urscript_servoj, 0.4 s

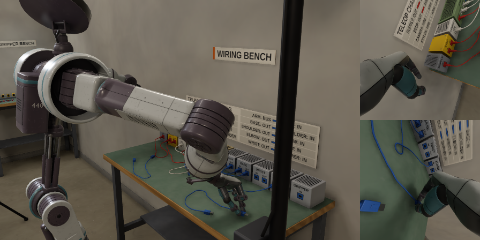R joints 85 72 -120 119 5 -68 69, 524 -472 34, 7 -57 -82, 100 9 2, 2, tips 21 41 153, 24 71 155, 9 55 80. L joints 83 71 -85 84 80 -37 -26, 757 581 203, 21 32 -92, -83 56 0, 14, tips 21 -34 153, 23 -83 155, 9 -54 93. Torso joints 559. Base. Camera -370 -1276 739, 58 77 -27, 80 -60 -2
servoj([1.4842, 1.2555, -2.1027, 2.0843, 0.0844, -1.1953, 1.1996]) # right
rq_move(251) # right
set_thumb([0.021, 0.041, 0.153]) # right
set_index([0.024, 0.071, 0.155]) # right
set_middle([0.009, 0.055, 0.080]) # right
servoj([1.4496, 1.2400, -1.4833, 1.4587, 1.3957, -0.6500, -0.4488]) # left
rq_move(225) # left
set_thumb([0.021, -0.034, 0.153]) # left
set_index([0.023, -0.083, 0.155]) # left
set_middle([0.009, -0.054, 0.093]) # left
set_torso([0.559])
set_base([0.000, 0.000, 0.0000])

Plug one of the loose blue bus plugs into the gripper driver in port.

servoj([1.5036, 1.2792, -2.0850, 2.1139, 0.1105, -1.2041, 1.1621]) # right
rq_move(255) # right
set_thumb([0.023, 0.054, 0.149]) # right
set_index([0.026, 0.058, 0.150]) # right
set_middle([0.009, 0.055, 0.079]) # right
set_base([0.000, 0.000, 0.0001])
